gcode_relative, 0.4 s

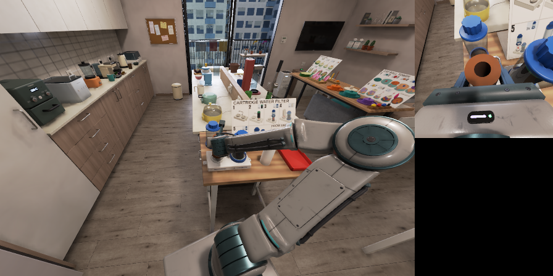R 493 -150 148, 73 -33 -60, -41 -91 0, 57. Base. Camera 2 117 622, 72 -30 -63, -39 -92 0

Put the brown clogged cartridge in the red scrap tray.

G91 G1 X-9.9 Y-13.1 Z89.8 A0.4 B1.0 C-3.1 S46.8
